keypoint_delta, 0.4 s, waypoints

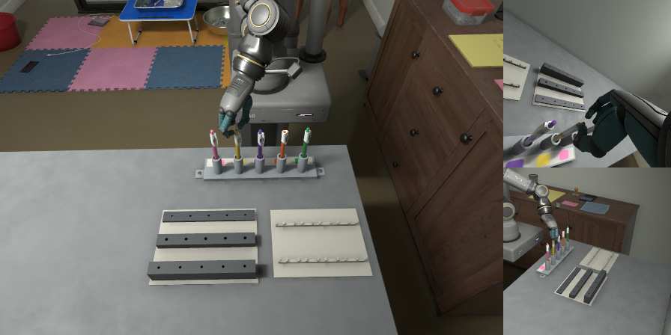R -42 456 453, -6 100 -8, -63 -10 -77, 7, tips 15 25 90, 15 53 92, 5 36 62. Base. Camera 602, -1 79 62, 100 2 0

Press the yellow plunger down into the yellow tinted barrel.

R500503500497499496503500503t500501500i500500500m500500500 B500500500
